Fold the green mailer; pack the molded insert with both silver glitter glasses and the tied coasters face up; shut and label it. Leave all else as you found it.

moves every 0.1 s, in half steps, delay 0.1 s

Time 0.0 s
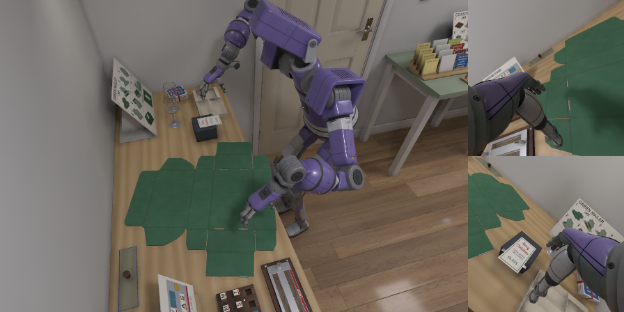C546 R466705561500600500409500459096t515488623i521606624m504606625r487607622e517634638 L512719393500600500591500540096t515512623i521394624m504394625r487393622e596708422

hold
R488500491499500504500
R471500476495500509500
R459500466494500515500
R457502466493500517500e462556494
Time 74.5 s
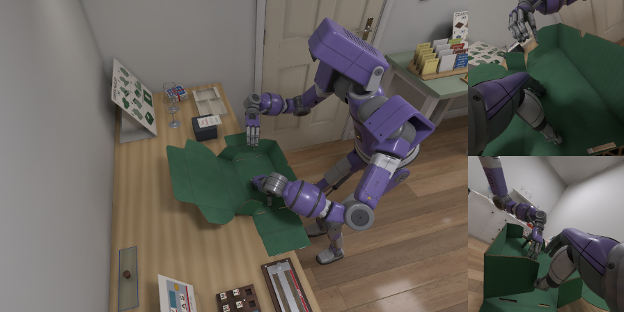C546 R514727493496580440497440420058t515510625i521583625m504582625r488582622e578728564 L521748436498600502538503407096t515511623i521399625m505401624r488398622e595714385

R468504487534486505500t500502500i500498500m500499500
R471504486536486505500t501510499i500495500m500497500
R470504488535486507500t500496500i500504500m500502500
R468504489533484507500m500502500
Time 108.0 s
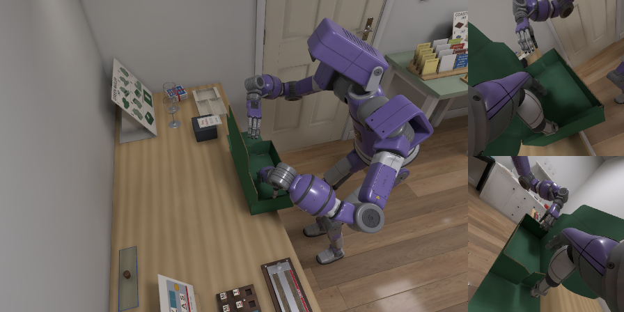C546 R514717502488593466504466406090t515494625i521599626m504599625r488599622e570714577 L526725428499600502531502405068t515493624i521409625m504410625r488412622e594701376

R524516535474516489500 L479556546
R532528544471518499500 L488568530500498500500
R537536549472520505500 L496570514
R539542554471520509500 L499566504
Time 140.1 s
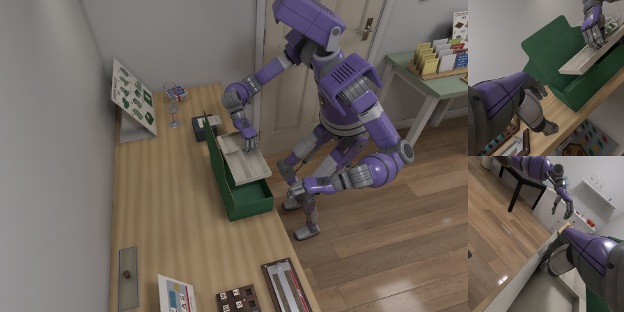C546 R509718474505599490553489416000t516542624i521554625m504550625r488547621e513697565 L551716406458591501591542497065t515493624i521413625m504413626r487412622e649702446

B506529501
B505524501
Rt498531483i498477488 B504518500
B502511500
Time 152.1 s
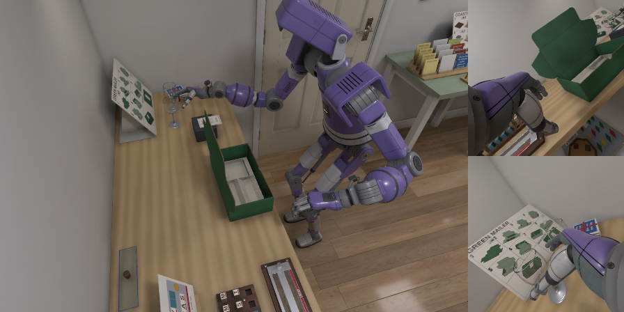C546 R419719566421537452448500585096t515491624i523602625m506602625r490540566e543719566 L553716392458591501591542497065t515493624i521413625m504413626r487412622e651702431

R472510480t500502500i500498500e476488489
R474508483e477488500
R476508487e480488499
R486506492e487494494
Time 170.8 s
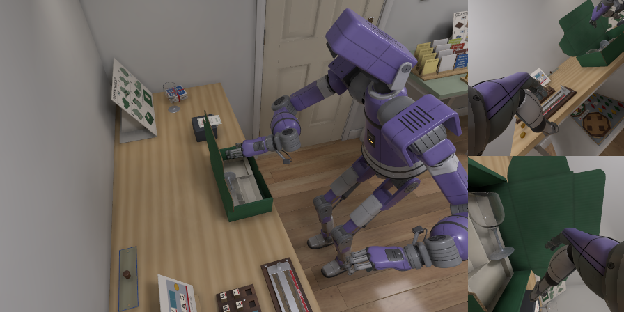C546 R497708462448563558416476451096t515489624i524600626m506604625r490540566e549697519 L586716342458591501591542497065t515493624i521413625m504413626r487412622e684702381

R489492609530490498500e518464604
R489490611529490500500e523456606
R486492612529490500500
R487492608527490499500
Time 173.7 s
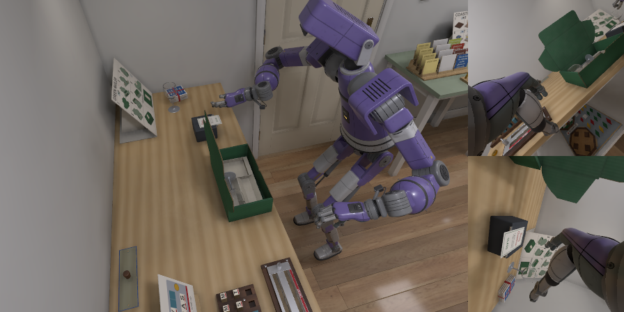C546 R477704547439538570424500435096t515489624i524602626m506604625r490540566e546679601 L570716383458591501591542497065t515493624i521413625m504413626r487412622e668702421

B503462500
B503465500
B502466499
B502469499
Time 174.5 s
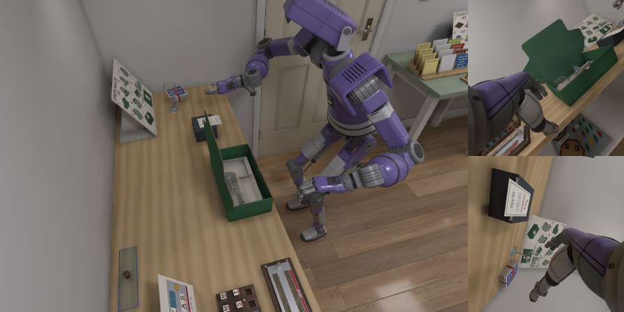C546 R468704574440538570424500435096t515489624i524602626m506604625r490540566e536679627 L560716410458591502591542496065t515493624i521413625m504413626r487412622e658702448

B501486500
B500490500
B500494500
hold
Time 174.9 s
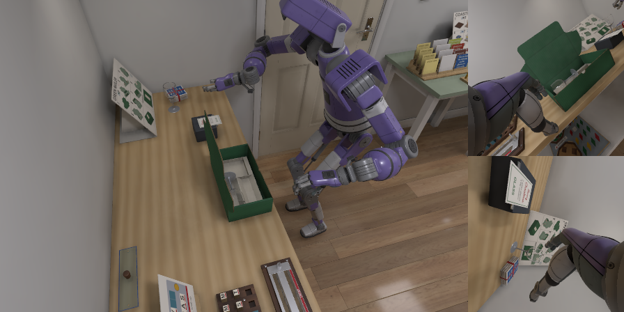C546 R465704580440538570424500435096t515489624i524602626m506604625r490540566e534679633 L558716416458591501591542496065t515493624i521413625m504413626r487412622e656702454

hold
R458500487
R417500476
R396500470
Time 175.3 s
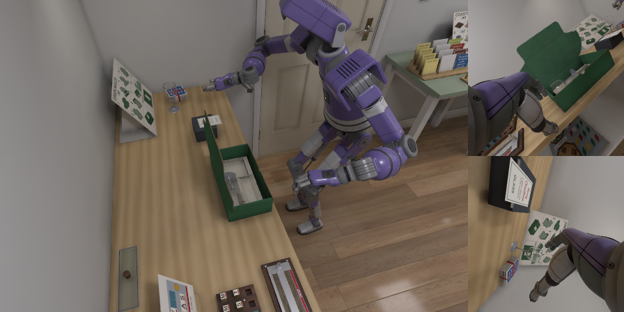C546 R465704580440538570424500435096t515489624i524602626m506604625r490540566e533680633 L558716416458591502591542496065t515493624i521413625m504413626r487412622e656702454

R398500471
R398500471e457502443
R400502473e460498442
R405512483e468500448
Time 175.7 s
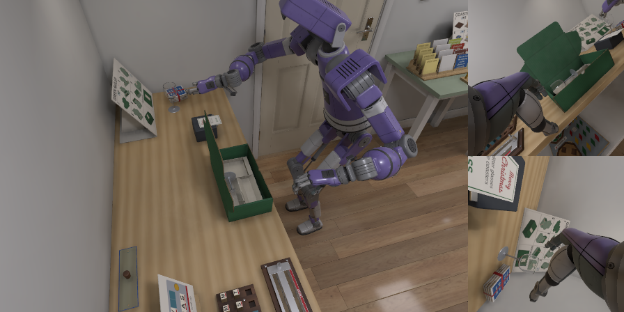C546 R441704574440538571424500435096t515489624i524602626m506604625r490541566e524682621 L558716416458591501591542496065t515493624i521413625m504413626r487412622e656702454

R416528496e478504457
R433550517
R449560530
R470544525
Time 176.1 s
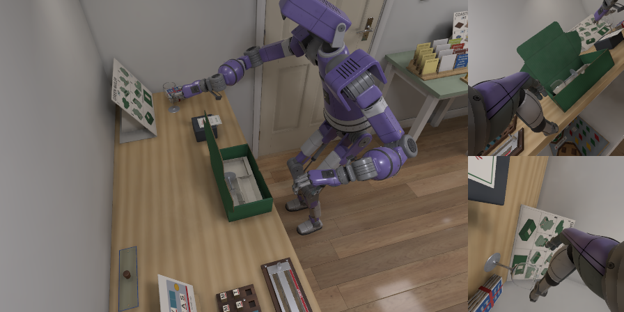C546 R423710573440538571424500435096t515489624i524602626m506604625r490541566e519683611 L557716416458591502591542496065t515493624i521413625m504413626r487412622e656702454

hold
R499502502
hold
R500502500
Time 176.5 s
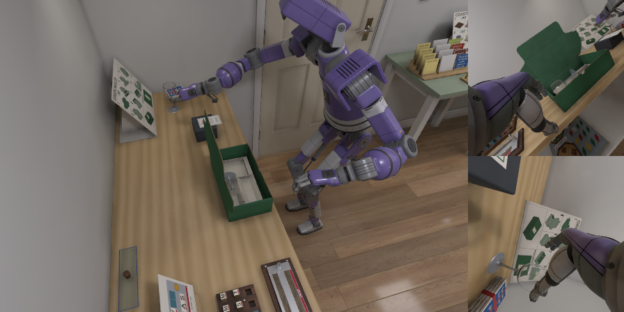C546 R420715576440538570424500435096t515489624i524602626m506604625r490541566e519684610 L558716416458591502591542496065t515493624i521413625m504413626r487412622e656702454

hold
R497502503t500502501i500501500m500498501
R480508521m500498501
R462516540m500498500
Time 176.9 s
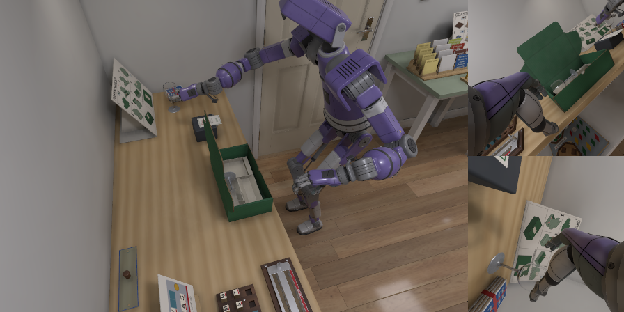C546 R419716577439538570424500435096t515490624i524602626m506604626r490541566e519684610 L558716416458591502591542496065t515493624i521413625m504413626r487412622e656702454

R454518550
R456518548
R462514542
R468512535t500503500i500498500m500497500
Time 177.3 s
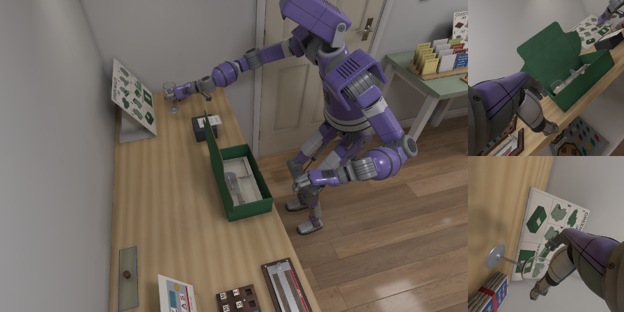C546 R410719587440538570424500435096t515492624i524602625m506602625r490541566e518684609 L558716416458591502591542496065t515493624i521413625m504413626r487412622e656702454

R473512532t500504501i500499500m500499500
R478512527t500511502i500496501m500495500r500500498
R487506517t500502500i500499500m500499500r500499500
Rt500507501i500496501m500496500r500500499
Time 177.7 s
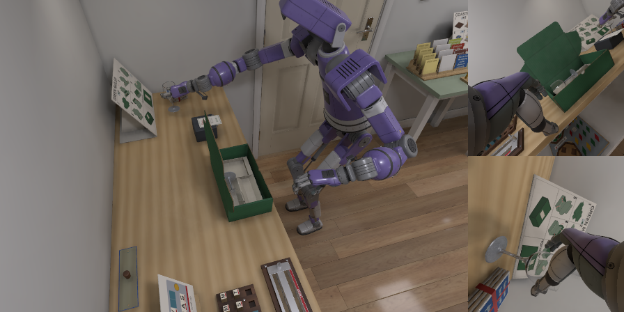C546 R405722593440538570424500435085t515499626i524600626m506599625r490541565e517683606 L558716416458591502591542496065t515493624i521413625m504413626r487412622e656702454

Rt500495499i500500499m500501500r500500501
Rt500498499i500500499m500498500
Rt500503499i500495499m500493500
Rt500509499i500489500m500488500
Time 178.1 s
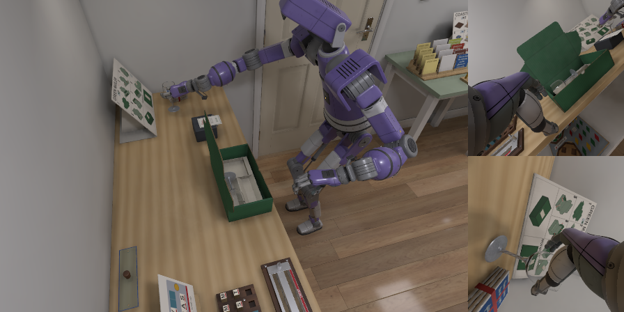C546 R404722593439538570424500435085t515498625i523598625m506597625r490540565e517683606 L558716416458591502591542496065t515493624i521413625m504413626r487412622e656702454

Rt500510500i500488500m500488500
Rt500503500i500499500m500499500
Rt500507500i500498500m500497499
Rt500517499i500494500m500492499r500500497
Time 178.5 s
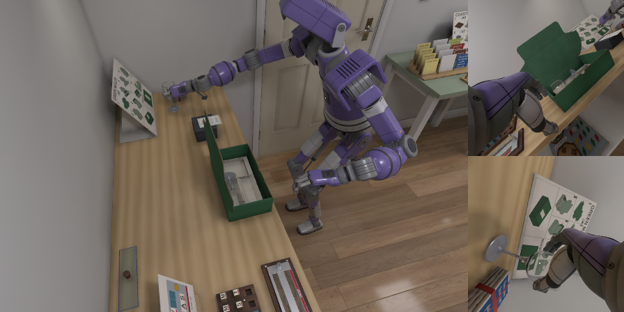C546 R404722593440538570424500435067t515505625i523587625m506588625r490540566e517683606 L558716416458591502591542496065t515493624i521413625m504413626r487412622e656702454

Rt501526498i499487500m500486498
Rr500500497
Rt501526496i499487499m500483497r500500497
hold
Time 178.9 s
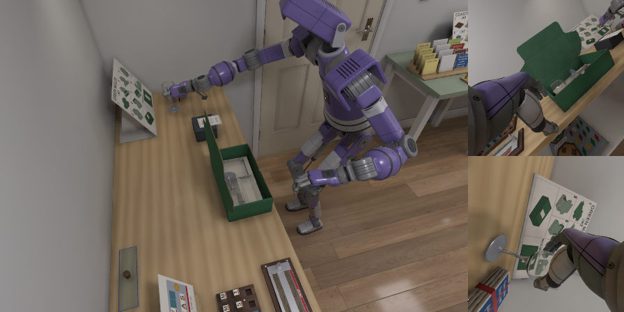C546 R404722593440538570424500435063t515509625i523585626m506587625r490540562e517683606 L558716416458591502591542496065t515493624i521413625m504413626r487412622e656702454

Rr500500497
Rr500501497
Rt501520498i499491499m500488498r500500498
Rt500507500i500497500m500496500r500500501
Rt500499500i500501500m500501500
Rt500499500i500501500m500501500r500500502
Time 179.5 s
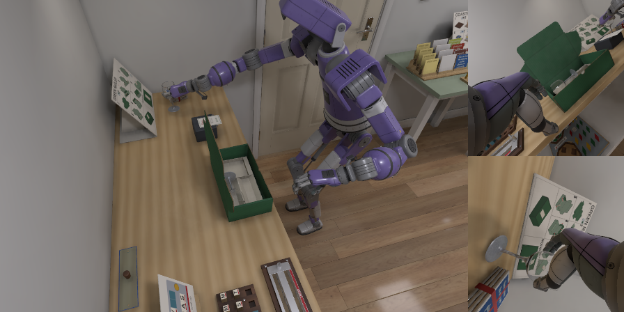C546 R404722593439538570424500435064t516507624i524585625m506587625r490541559e517683606 L558716416458591502591542496065t515493624i521413625m504413626r487412622e656702454

Rt500499500i500502500m500502500
Rt500499500i500502500m500502500
Rt500494500i500506500m500506500r500500501
Rt500492500i500509500m500508500r500500503
Rm500506500r500500504
Rm500502500r500500504
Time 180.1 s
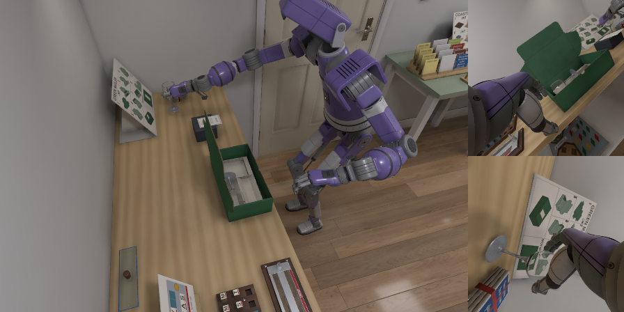C546 R404722593440538570424500435081t516499624i524594626m506596625r490541562e517683606 L558716416458591502591542496065t515493624i521413625m504413626r487412622e656702454

hold
hold
R500502500505500503500
R500502500512500509500r500500501
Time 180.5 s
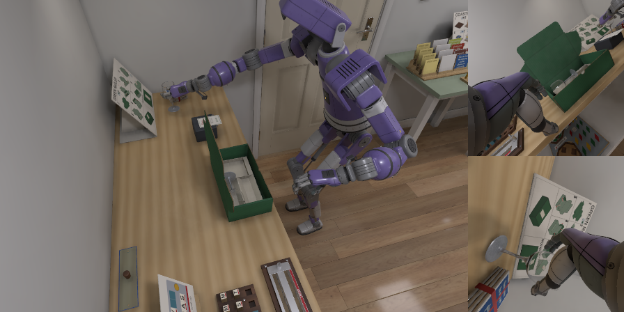C546 R404722593439537570424500435084t516497624i524596625m506596625r490541565e517683606 L558716416458591502591542496065t515493624i521413625m504413626r487412622e656702454

R501504498513500512500
R502504501513500512500
R502504501511500511500
R502504501511500511500
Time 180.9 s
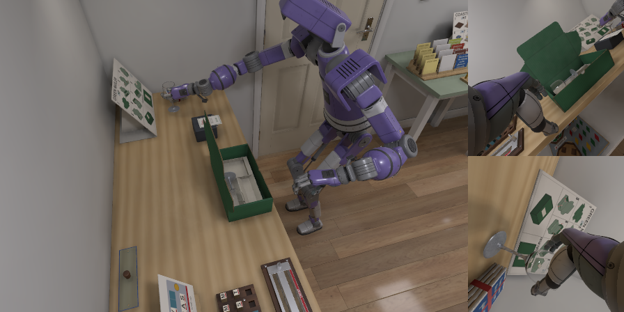C546 R405722593437525573424500435084t516497624i524596625m506596625r490541566e518686605 L558716416458591502591542496065t515493624i521413625m504413626r487412622e656702454

R502504501514500510500
R502504501514500510500
R500502500
hold
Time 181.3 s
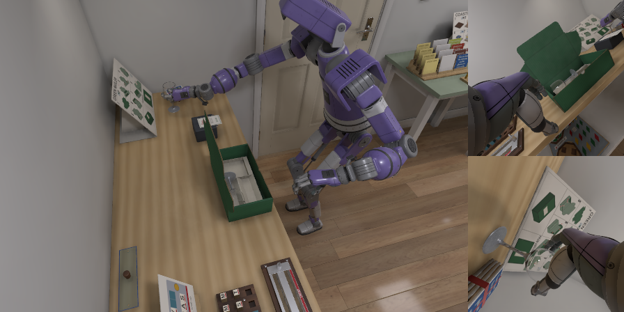C546 R405722593436515575424500435084t516497624i524596625m506596625r490541566e518688603 L558716416458591502591542496065t515493624i521413625m504413626r487412622e656702454

hold
hold
R496500501
R493500502t499503500i500497500m500497500
R493500502t499509500i500492500m500492500
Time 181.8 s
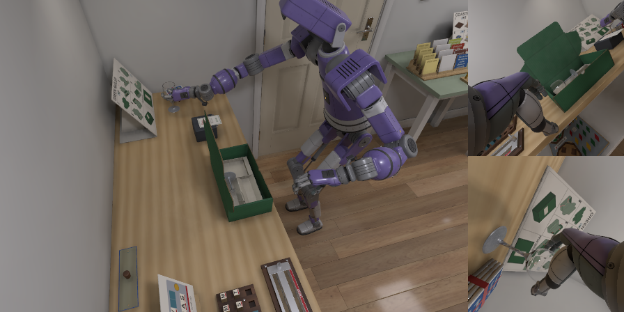C546 R404722594435514575424500435084t516497624i524596625m506596625r490541566e518688602 L558716416458591502591542496065t515493624i521413625m504413626r487412622e656702454

Rt500512500i500488500m500488500
Rt500505500i500499500m500497500
Rt500508500i500498500m500497500r500500499
Rt501518500i499493500m500493499r500500497
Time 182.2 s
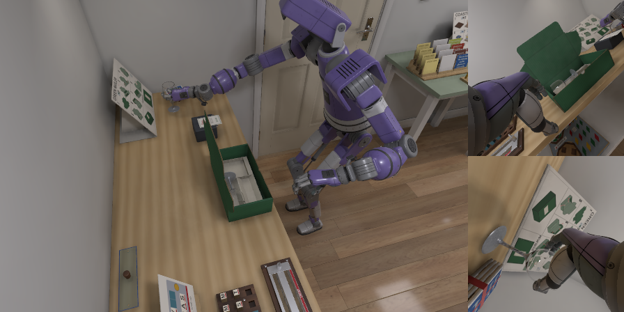C546 R404722594435514575424500435069t515505624i524588626m506589625r490541566e518688601 L558716416458591502591542496065t515493624i521413625m504413626r487412622e656702454

Rt501527498i499487500m500487498
Rm500486498r500500497
Rt502526497i499486499m500484498r500500497
Rr500500497
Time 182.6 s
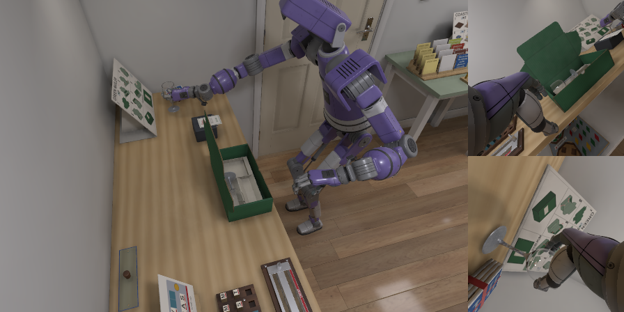C546 R404722594435514575424500435065t515508625i524587626m506589625r490541563e518688601 L558716416458591502591542496065t515493624i521413625m504413626r487412622e656702454

Rr500500497
Rm499486498r500500497
hold
R500498500t501527496i499488499r500501498
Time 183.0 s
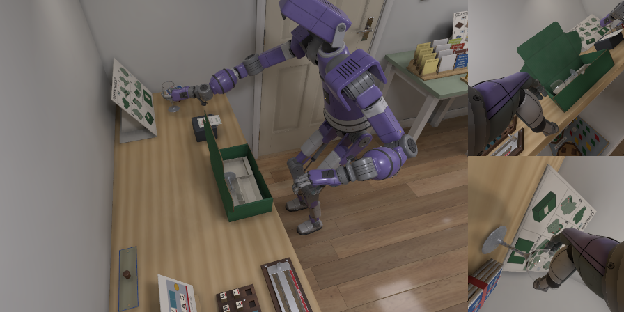C546 R404722594435514575424500435065t515507625i524586625m506588625r490541559e518688601 L558716416458591502591542496065t515493624i521413625m504413626r487412622e656702454

R500484500
R500466500e498482522
R502448499498500499500m500486498r500501499e498474531
R505434495494500498500
